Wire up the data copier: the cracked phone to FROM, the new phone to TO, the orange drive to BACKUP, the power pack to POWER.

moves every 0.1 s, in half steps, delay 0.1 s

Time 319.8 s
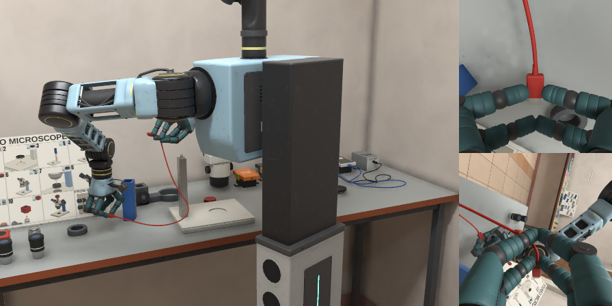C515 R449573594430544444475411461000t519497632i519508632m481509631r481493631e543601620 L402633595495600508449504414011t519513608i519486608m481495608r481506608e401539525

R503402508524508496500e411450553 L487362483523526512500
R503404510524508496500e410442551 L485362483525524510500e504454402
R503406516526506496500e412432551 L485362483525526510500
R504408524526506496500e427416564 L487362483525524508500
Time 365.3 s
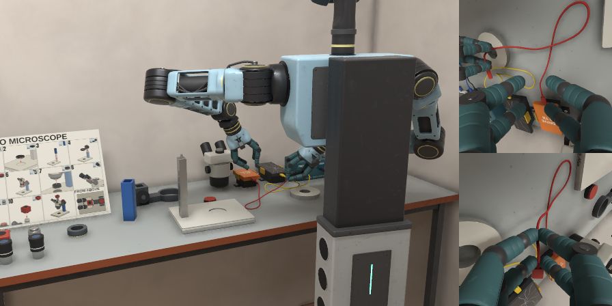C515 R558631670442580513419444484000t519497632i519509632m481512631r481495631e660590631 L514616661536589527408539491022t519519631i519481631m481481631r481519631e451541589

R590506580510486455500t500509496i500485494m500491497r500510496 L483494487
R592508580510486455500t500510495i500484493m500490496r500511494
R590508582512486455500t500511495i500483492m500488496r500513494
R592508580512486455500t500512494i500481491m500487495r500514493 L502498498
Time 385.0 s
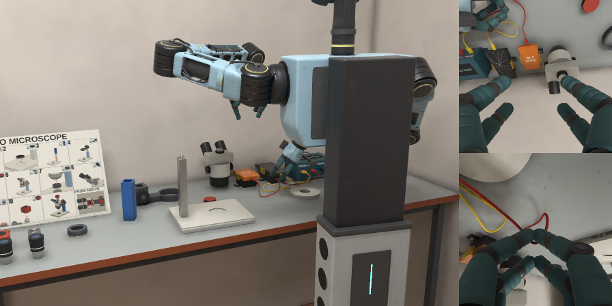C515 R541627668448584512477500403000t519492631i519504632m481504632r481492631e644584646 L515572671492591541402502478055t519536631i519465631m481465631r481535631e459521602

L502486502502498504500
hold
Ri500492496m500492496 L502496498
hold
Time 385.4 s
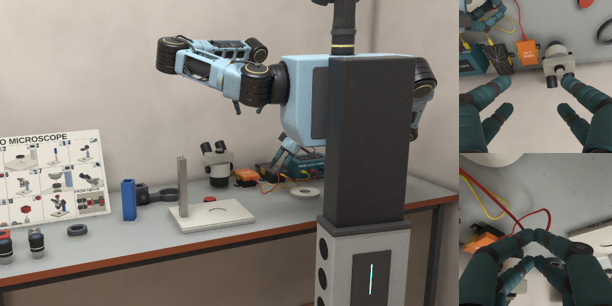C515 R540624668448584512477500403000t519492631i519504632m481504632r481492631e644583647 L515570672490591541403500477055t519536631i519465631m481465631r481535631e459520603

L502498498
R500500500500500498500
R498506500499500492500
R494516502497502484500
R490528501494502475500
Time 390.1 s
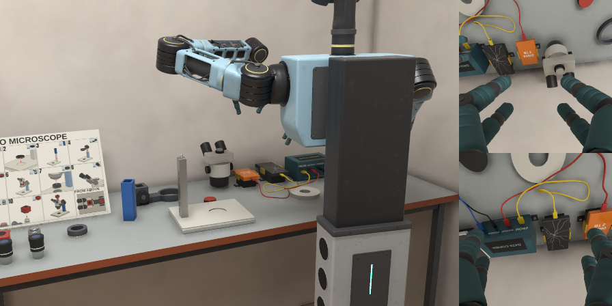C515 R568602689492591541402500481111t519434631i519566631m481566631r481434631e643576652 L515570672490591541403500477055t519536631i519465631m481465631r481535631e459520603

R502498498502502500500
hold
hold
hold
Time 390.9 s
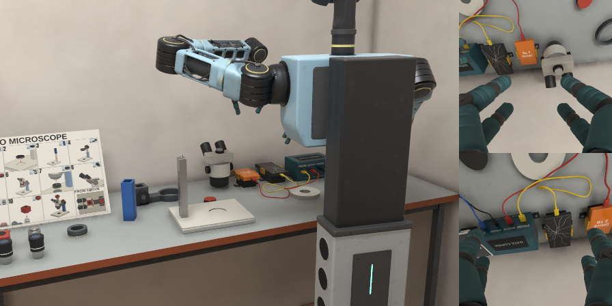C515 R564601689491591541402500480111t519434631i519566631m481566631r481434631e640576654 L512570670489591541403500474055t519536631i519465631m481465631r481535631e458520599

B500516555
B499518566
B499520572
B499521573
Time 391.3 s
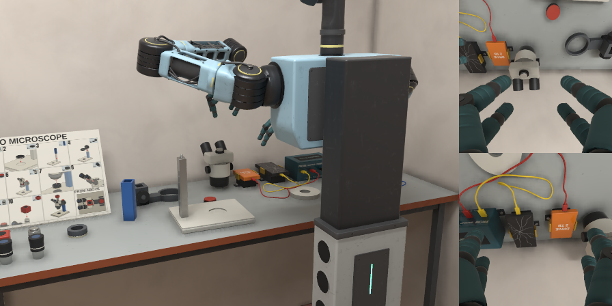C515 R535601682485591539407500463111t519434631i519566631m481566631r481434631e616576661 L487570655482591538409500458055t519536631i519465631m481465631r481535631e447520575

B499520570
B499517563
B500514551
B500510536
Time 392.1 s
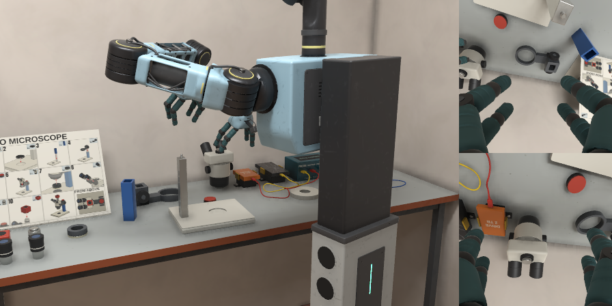C515 R504601668477591535417500445111t519434631i519566631m481566631r481434631e587576665 L462570631474591534420500440055t519536631i519465631m481465631r481535631e439520545

hold
hold
R500500498 L500502496
R502512498e500512500 L502512498e500514502
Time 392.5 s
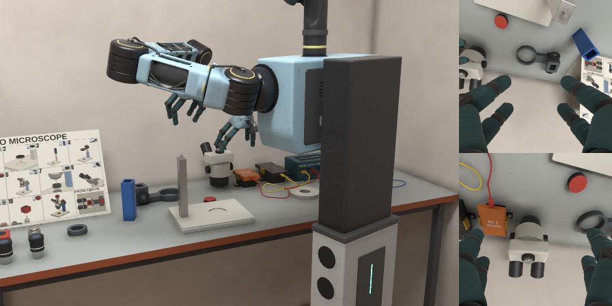C515 R503601668477591535417500445111t519434631i519566631m481566631r481434631e587576665 L462570630474591534420500440055t519536631i519465631m481465631r481535631e439520545

R504528500e500528500 L504526500e500528502
R504540500e498540500 L504538500e500540502
R502538500e498540500 L502536500e500540502
Re498526500 L500524498
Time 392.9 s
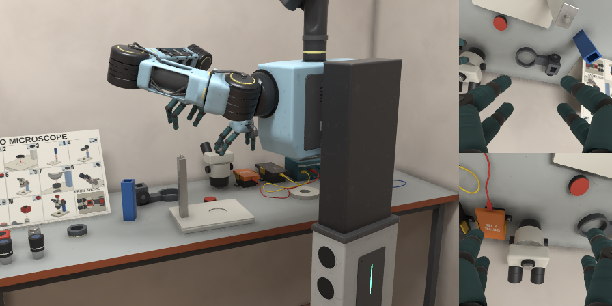C515 R504607668477591535417500445111t519434631i519566631m481566631r481434631e587581664 L462576631474591534420500440055t519536631i519465631m481465631r481535631e439526545

L502510498
hold
R502500498
hold
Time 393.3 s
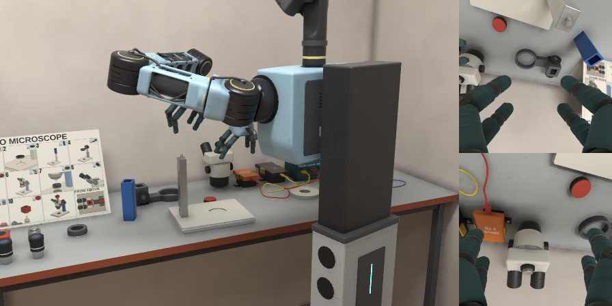C515 R504608668477591535417500445111t519434631i519566631m481566631r481434631e587582664 L462577630474591534420500440055t519536631i519465631m481465631r481535631e439527545

hold
hold
R492494523500502500500
R480486551500506500500
R465478585500508500500
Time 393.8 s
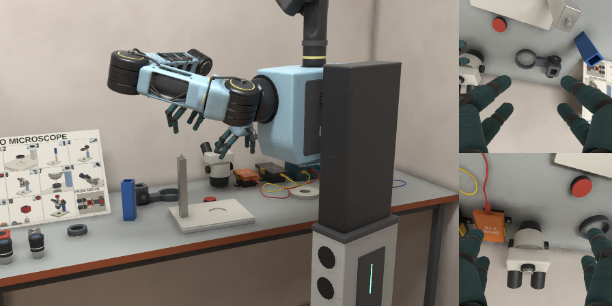C515 R502607671477591536416500445111t519434631i519566631m481566631r481434631e586581665 L462577630474591534420500440055t519536631i519465631m481465631r481535631e439527545

R453474609500512500500
R448470624500512500500
R448468624502514502500
R455470607502510502500
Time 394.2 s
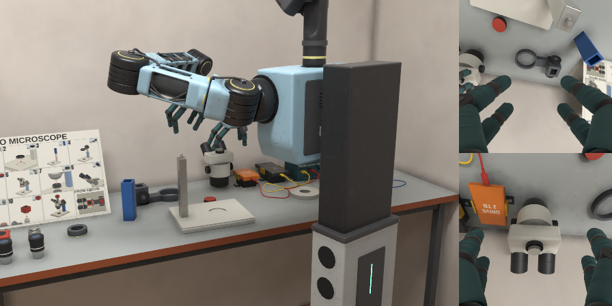C515 R494603690480591536413501451111t519434631i519566631m481566631r481434631e578575666 L462577631474591534420500440055t519536631i519465631m481465631r481535631e439527545

R467478582502508502500
R482484549
R492492523
hold
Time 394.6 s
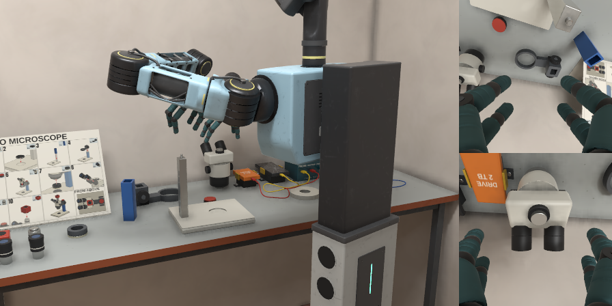C515 R490600700481591537411500454111t519434631i519566631m481566631r481434631e573570666 L462577631474591534420500440055t519536631i519465631m481465631r481535631e439527545

hold
hold
R500512496
R496528494
R495546492500502500500
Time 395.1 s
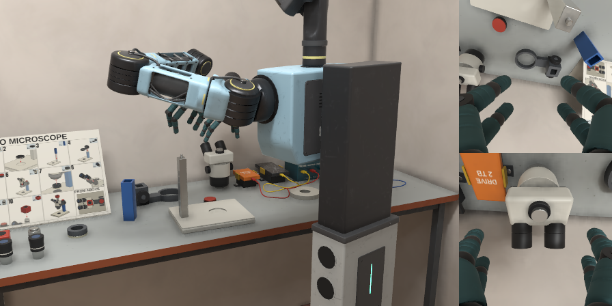C515 R489601700481591537411500454111t519434631i519566631m481566631r481434631e573571666 L462577631474591534420500440055t519536631i519465631m481465631r481535631e439527545

R495556494
R498562494
R500562496
R502564498
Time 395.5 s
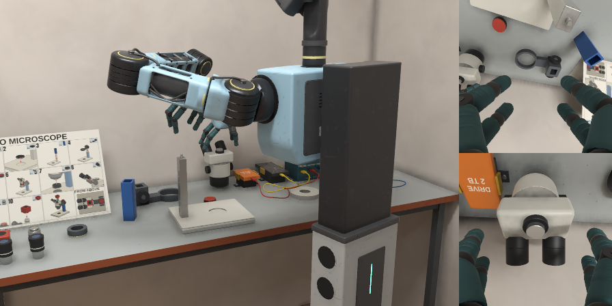C515 R488610699481591538411500455111t519434631i519566631m481566631r481434631e573575664 L462577631474591534420500440055t519536631i519465631m481465631r481535631e439527545

R502562500
R502552498
R502538498
R504522498
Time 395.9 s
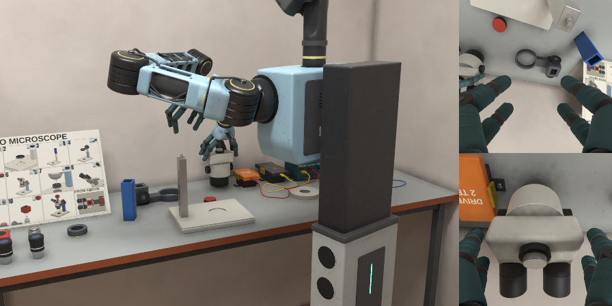C515 R488620699481591538411500455111t519434631i519566631m481566631r481434631e573578663 L462577631474591534420500440055t519536631i519465631m481465631r481535631e439527545

R502510498
hold
hold
Rt500502500
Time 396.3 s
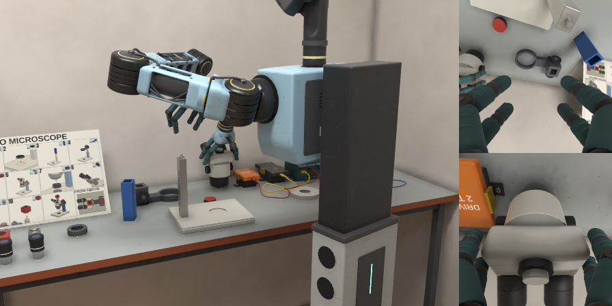C515 R488622699481591538411500455111t519434631i519567631m481566631r481434631e573578662 L462577631474591534420500440055t519536631i519465631m481465631r481535631e439527545

hold
Rt500501500m500496500r500505500
hold
Rm500496500r500505500
Rm500496500r500499500
Rm500496499r500499500
Rm500496499
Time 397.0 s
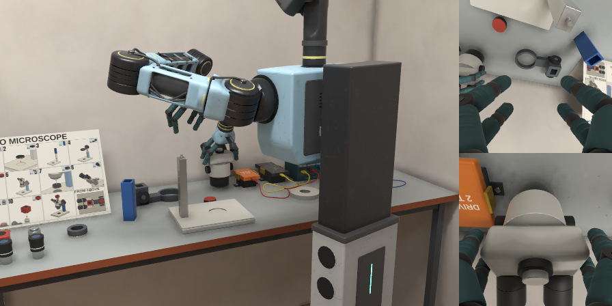C515 R488622699481591538411500455111t519434631i519567631m481559631r481437631e574578662 L462577631474591534420500440055t519536631i519465631m481465631r481535631e439527545

Rt500516504i500477505m500480503r500524504
Rt500533505i500452504m500457501r500548501
Rt500545502i500435496m500439492r500565492
Rt500540501i500437495m500438490r500563491
Rm500437490
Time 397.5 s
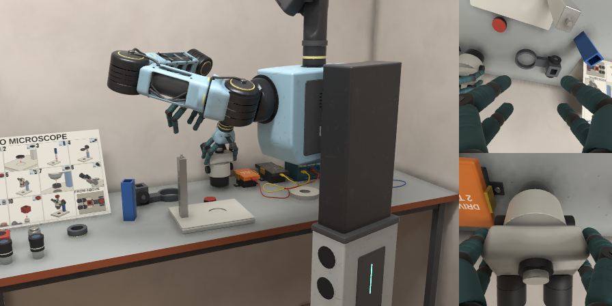C515 R488622699481591538411500455101t519443632i519561632m481556632r481443632e574578662 L462577631474591534420500440055t519536631i519465631m481465631r481535631e439527545

Rm500439491
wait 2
R502496500
R502492500
R502486500
R502480498
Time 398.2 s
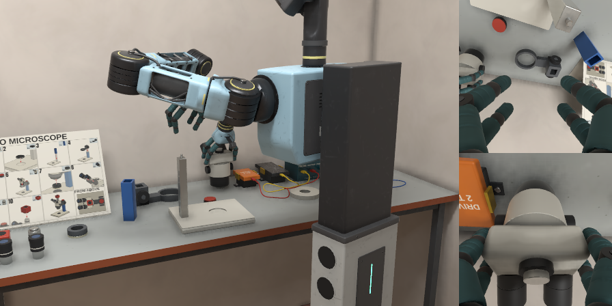C515 R488622699481591537411500455101t519443632i519561632m481556632r481443632e573578662 L462577631474591534420500440055t519536631i519465631m481465631r481535631e439527545

R502472498
R502466496
R504470496
R504474496 L502498496
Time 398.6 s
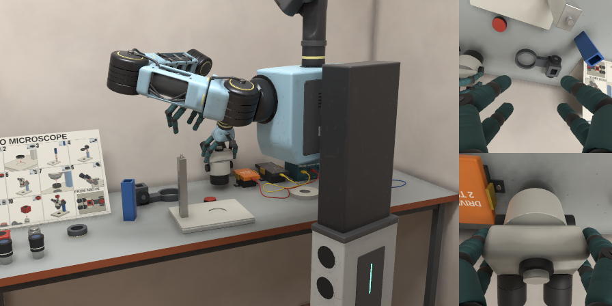C515 R488619700481591537411500455101t519443632i519561632m481556632r481443632e573577663 L462577631474591534420500440055t519536631i519465631m481465631r481535631e439527545

hold
R502486496
hold
hold
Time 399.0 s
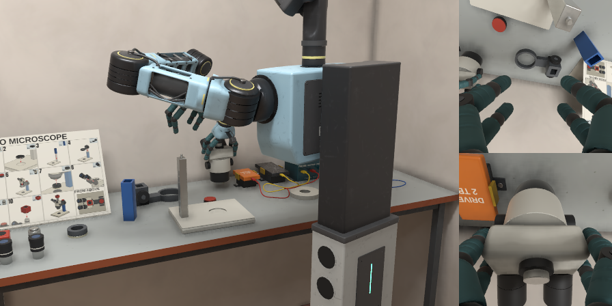C515 R488617700481591537411500455101t519443632i519561632m481556632r481443632e573577663 L462577631474591534420500440055t519536631i519465631m481465631r481535631e439527545

R507482487t499536501m500438490
R514472477
R523458462502490500500
R534452451502480500500
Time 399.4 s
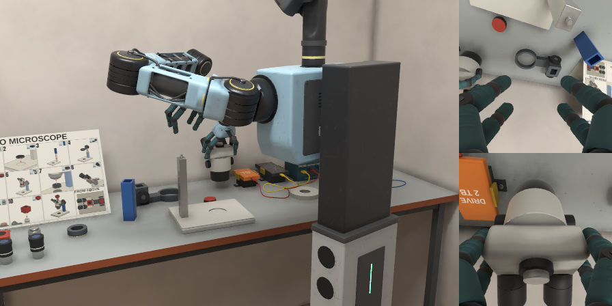C515 R490615697481591537411500454101t519443632i519560632m481556632r481443632e575577664 L462577631475591534420500440055t519536631i519465631m481465631r481535631e439527545

R543456441502468500500
R551466438500462500500
R557476436500460500500
R559484435498460500500
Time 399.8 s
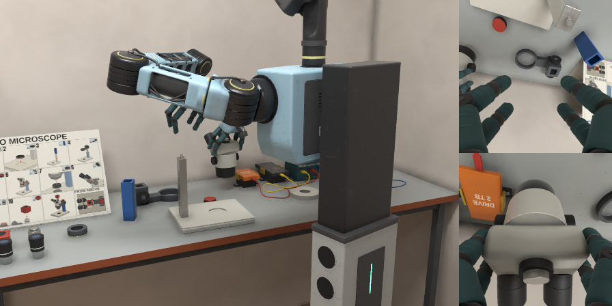C515 R497609688474590534421500438101t519443632i519560632m481556632r481443632e585579666 L462577631475591534420500440055t519536631i519465631m481465631r481535631e439527545

R561486437500460500500e573504512
R561488439500460500500e573500510
R565488443500460500500e576496508
R569488445500460498500e578492504
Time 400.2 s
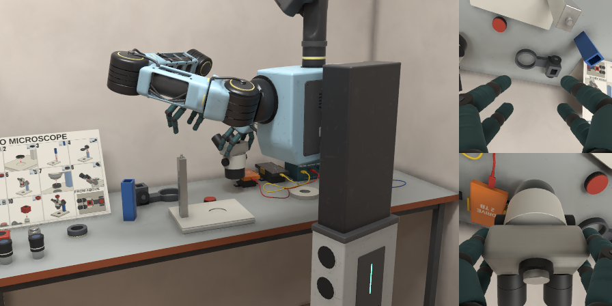C515 R507608677466590526439500420101t519443632i519560632m481556632r481443632e598580668 L462577631475591534420500440055t519536631i519465631m481465631r481535631e439527545

R574488454500460498500
R577488460500460498500
R581490468498460500500
R584492475500458500500
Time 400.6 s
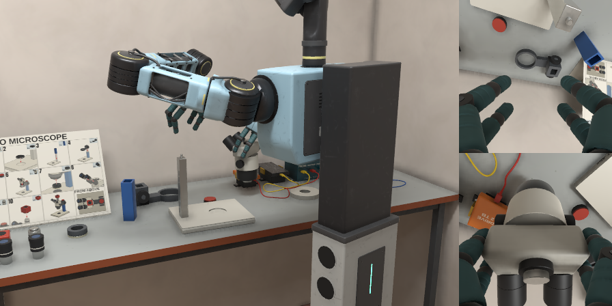C515 R519607671461590518459500409101t519443632i519560632m481556632r481443632e612577668 L462577631475591534420500440055t519536631i519465631m481465631r481535631e439527545

R586494483500458500500
R587492487500460498500
R585492491500460498500
R587492493500460498500
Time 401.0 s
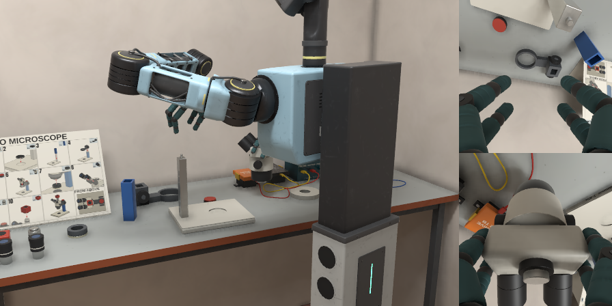C515 R531607669459591510478500402101t519443632i519560632m481556632r481443632e629570665 L462577631474591534420500440055t519536631i519465631m481465631r481535631e439527545

R585494495500460500500
R586494499500460500500
R586494503500460500500i500438495m500437489
R586494507500460500500
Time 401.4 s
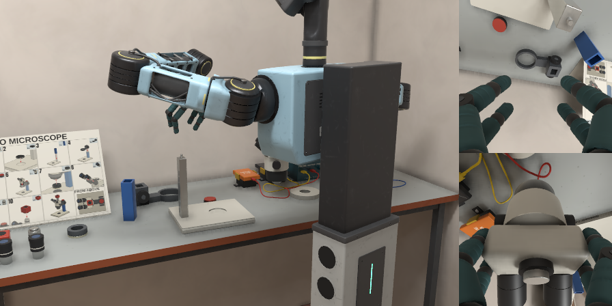C515 R546607669458591498504500400101t519443632i519560632m481556632r481443632e644556659 L462577631474591534420500440055t519536631i519465631m481465631r481535631e439527545

R583492513502460500500
R583494517502460500500
R583494521502462500500
R580500525500464500500
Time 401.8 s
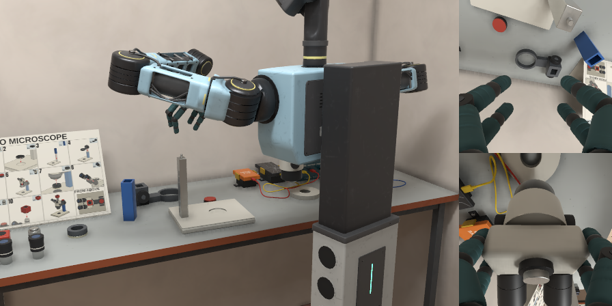C515 R558607671459591490524500403101t519443632i519560632m481556632r481443632e652541652 L462577631474591534420500440055t519536631i519465631m481465631r481535631e439527545

R568516522500470500500
R555536516500480500500
R535544509
R518538501500496498500
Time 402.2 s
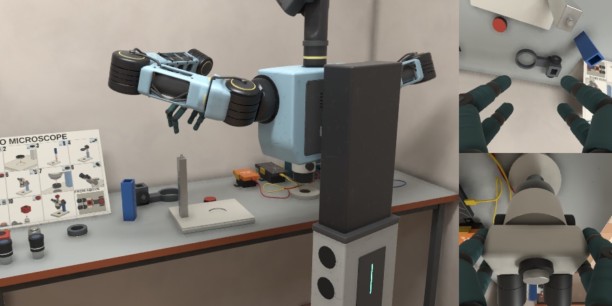C515 R568613674460590484537500407101t519443632i519560632m481556632r481443632e654536649 L462577631474591534420500440055t519536631i519465631m481465631r481535631e439527545

R506520496
hold
hold
hold
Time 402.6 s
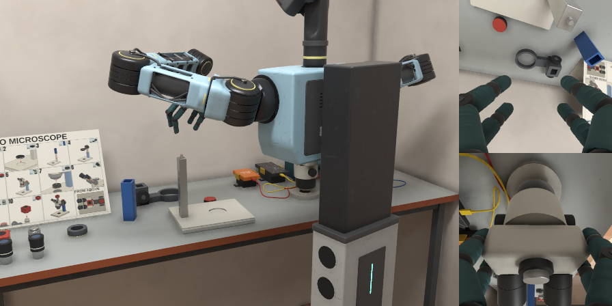C515 R569616674461591484537500407101t519443632i519560632m481556632r481443632e653537650 L462577631474591534420500440055t519536631i519465631m481465631r481535631e439527545

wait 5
R498494496
R496498498
R496502498
R498504498
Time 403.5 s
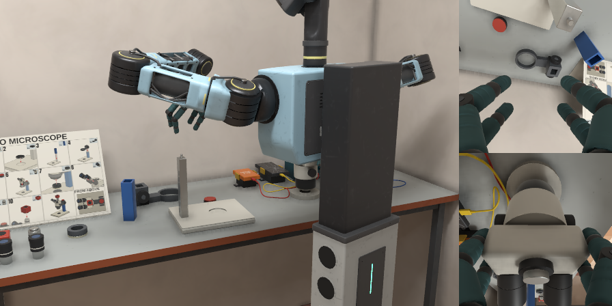C515 R568617674461591484537500407101t519443632i519560632m481556632r481443632e653538651 L462577631474591534420500440055t519536631i519465631m481465631r481535631e439527545

R500504498t500535501i500439495m500436488
R500504496
R500504496
R500504496
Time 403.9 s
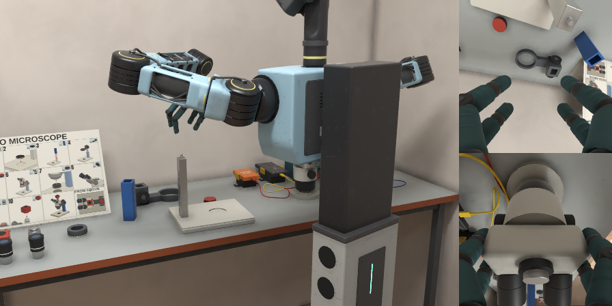C515 R568619674461591484537500407101t519443632i519560632m481556632r481443632e653539651 L462577631474591534420500440055t519536631i519465631m481465631r481535631e439527545

R500504496
R502504496
R500504496
R500504498
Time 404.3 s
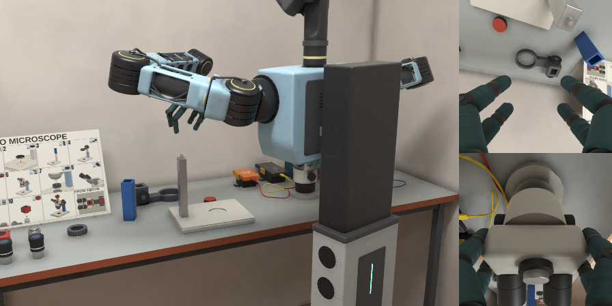C515 R568620674461591484537500407101t519443632i519560632m481556632r481443632e653540651 L462577631474591534420500440055t519536631i519465631m481465631r481535631e439527545

R500504498
R500506498
R500494498
hold
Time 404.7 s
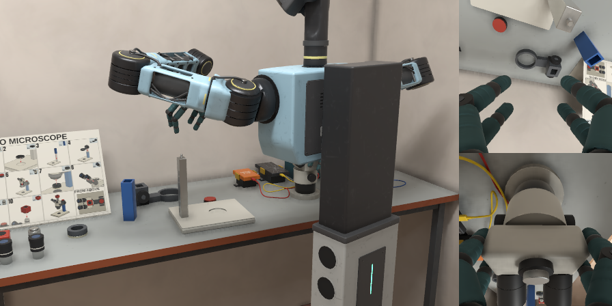C515 R568621674461590484537500407100t519443632i519560632m481556632r481443632e653541652 L462577631474590534420500440055t519536631i519465631m481465631r481535631e439527545

R500492498
hold
hold
hold
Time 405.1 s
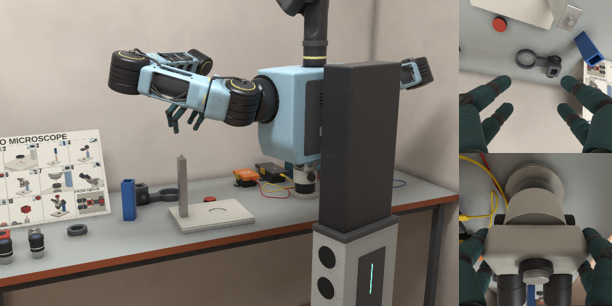C515 R568620674461591484537500407100t519443632i519560632m481556632r481443632e653540652 L462577631474591534420500440055t519536631i519465631m481465631r481535631e439527545

Rt499533502i501443497m501438490r501559492 Lt500501500i500498500m500499500r500501500
R498500496t500516503i500472504m500469502r500529502 Lt500506500i500493500m500493500r500507500
R498502496t500499500i500501500m500501500r500499500
Rt500498500i500502500m500502500r500498500
Rt500496500m500503500r500496500
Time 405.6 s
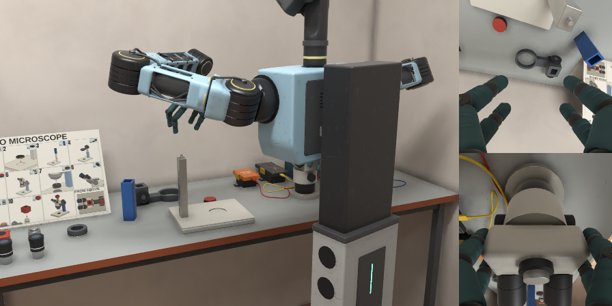C515 R568621674461591484537500407107t519440632i519564631m481559631r481440631e653541652 L462577631474591534420500440066t519541631i519459631m481459631r481541631e439527545

R500500498t500497501m500503501r500497501
R500498498
R500490498
R500478496t500502501i500497502 L500502498
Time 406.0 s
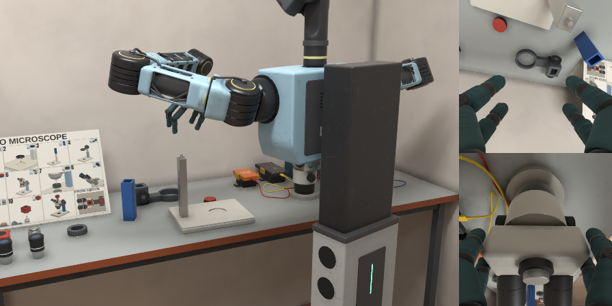C515 R568621674461591484537500407111t519435632i519565631m481563632r481437632e653540652 L462577631474591534420500440067t519541631i519458631m481458631r481542631e439527545

R498456496i500496502 L505522508500502500500
R498432496m500499500 L514548521500506500500
R500416496500504500500t500502501i500495502 L523582536500510500500
R500410498500510500500t500501500i500497501 L530604549500514500500
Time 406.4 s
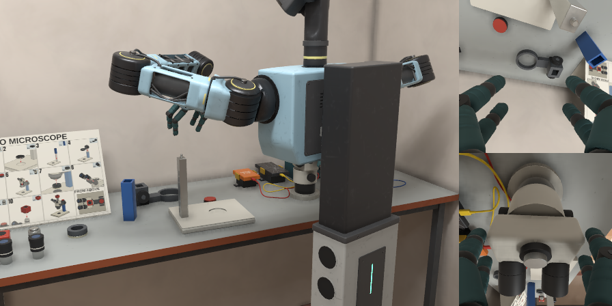C515 R568612674461591485537500407108t519437633i519562633m481561632r481437632e654536650 L464583634475591534419500442067t519541631i519458631m481458631r481542631e439529549

R502412498500516500500t500498499i500502499m500503499r500498499 L534618555500514500500e510540573
R504412498500522500500i500504498m500504499 L537622557502516500500e512544571
R516414501500524500500t500497499i500504498m500504499r500498499 L537624557502516500500e518550574
R530420506500526500500i500503499 L537626557502516500500e524556576
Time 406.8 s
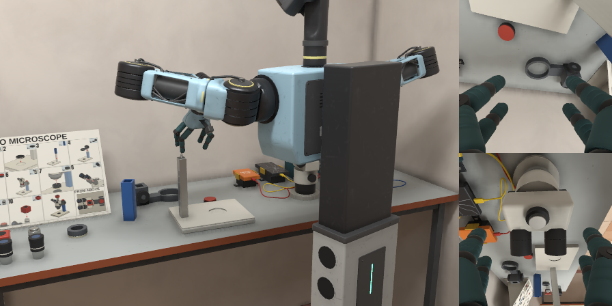C515 R568599675460591489528501404111t519436632i519564632m481564632r481436632e656528644 L469600642477591535415499447067t519541631i519458631m481458631r481542631e441536561

R547430514500526502500 L537626557502516500500
R559442519500526502500r500499500 L537626557502516498500
R557458519500524502500 L537626557502516498500
R547470516500518500500 L538622555502516500500
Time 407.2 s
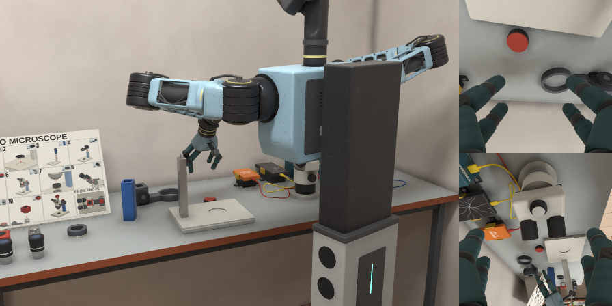C515 R576588677458591495514501401111t519435632i519566631m481565631r481434631e659520633 L475621652481591537411500455067t519541631i519458631m481458631r481542631e447547573

R529482508 L530602549502514500500
L523578536502510500500
L512546521502506500500
L505522508
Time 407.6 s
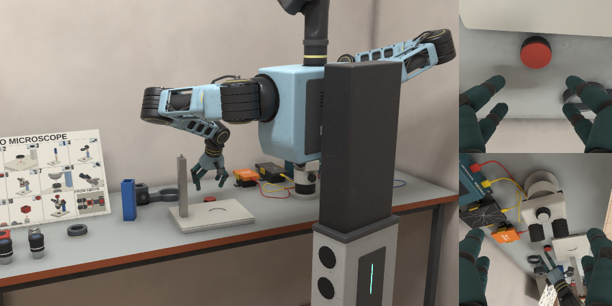C515 R581585679458591497508501400111t519435632i519566631m481565631r481434631e659518630 L480637660484591538408500461067t519541631i519458631m481458631r481542631e453556580

hold
L500500498
hold
hold
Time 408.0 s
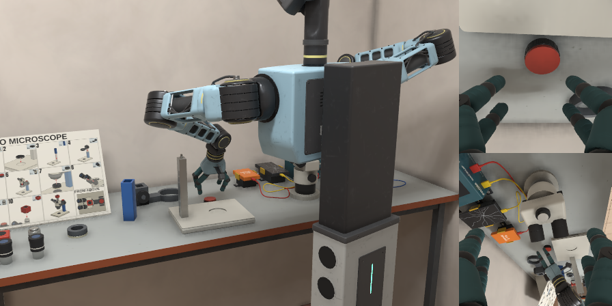C515 R581585679458591497508501400111t519435632i519566631m481565631r481434631e659518630 L480639661484591539407500462067t519541631i519458631m481458631r481542631e453556580

hold
hold
L498498496
R500500498
L498498498
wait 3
L497512488500502500500e496500496
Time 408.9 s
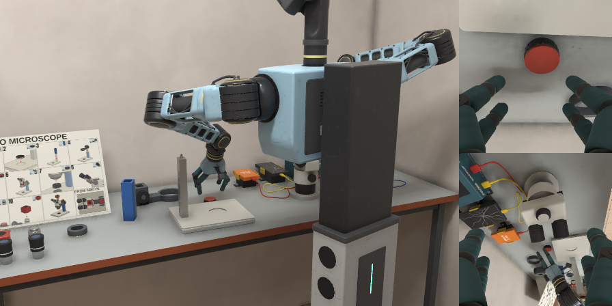C515 R581585679458591497508501400111t519435632i519566631m481565631r481434631e659518630 L480639661484591539407500462067t519541631i519458631m481458631r481542631e453556580

L494526479e496506496
L494542477
L495546484
L499534492
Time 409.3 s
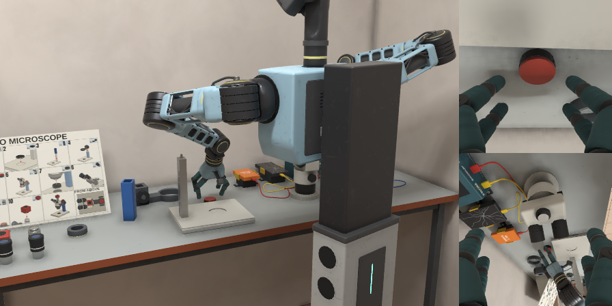C515 R581585679458591497508501400111t519435632i519566631m481565631r481434631e659519630 L479644659484591539407500463067t519541631i519458631m481458631r481542631e453558580

hold
hold
L498500496
hold
R498498496
